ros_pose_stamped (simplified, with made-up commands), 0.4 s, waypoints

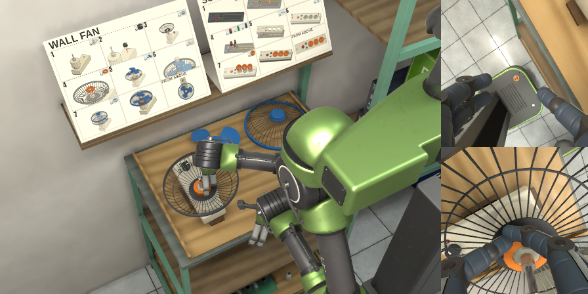R 481 267 1018, 1 0 -100, -92 39 -1, 12, tips 0 -10 141, 12 -4 141, -12 41 146. L 263 221 998, 4 21 -98, 79 -61 -10, 51, tips 0 35 145, 12 -34 147, -12 -34 147. Base. Camera -407 675 2354, 57 -29 -77, -47 -88 -1
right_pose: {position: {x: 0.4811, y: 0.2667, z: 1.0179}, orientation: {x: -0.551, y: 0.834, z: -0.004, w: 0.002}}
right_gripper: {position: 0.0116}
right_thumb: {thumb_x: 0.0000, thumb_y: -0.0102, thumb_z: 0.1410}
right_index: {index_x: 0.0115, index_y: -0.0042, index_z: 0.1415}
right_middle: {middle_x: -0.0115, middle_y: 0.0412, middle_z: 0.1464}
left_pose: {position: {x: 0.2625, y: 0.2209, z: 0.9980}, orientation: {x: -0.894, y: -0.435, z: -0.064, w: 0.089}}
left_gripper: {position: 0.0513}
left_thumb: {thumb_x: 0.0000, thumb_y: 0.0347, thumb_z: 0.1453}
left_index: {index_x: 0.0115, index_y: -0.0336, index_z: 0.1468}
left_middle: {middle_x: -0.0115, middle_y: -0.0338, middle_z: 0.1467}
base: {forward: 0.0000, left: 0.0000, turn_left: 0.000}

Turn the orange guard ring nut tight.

right_pose: {position: {x: 0.4833, y: 0.2682, z: 1.0169}, orientation: {x: -0.540, y: 0.842, z: -0.007, w: 0.004}}
right_gripper: {position: 0.0000}
right_thumb: {thumb_x: 0.0000, thumb_y: -0.0013, thumb_z: 0.1375}
right_index: {index_x: 0.0115, index_y: -0.0086, index_z: 0.1401}
right_middle: {middle_x: -0.0115, middle_y: 0.0222, middle_z: 0.1437}
left_pose: {position: {x: 0.2639, y: 0.2219, z: 0.9976}, orientation: {x: -0.894, y: -0.435, z: -0.063, w: 0.088}}
left_gripper: {position: 0.0518}
left_thumb: {thumb_x: 0.0000, thumb_y: 0.0347, thumb_z: 0.1459}
left_index: {index_x: 0.0115, index_y: -0.0339, index_z: 0.1468}
left_middle: {middle_x: -0.0115, middle_y: -0.0334, middle_z: 0.1470}
base: {forward: 0.0001, left: 0.0002, turn_left: 0.000}
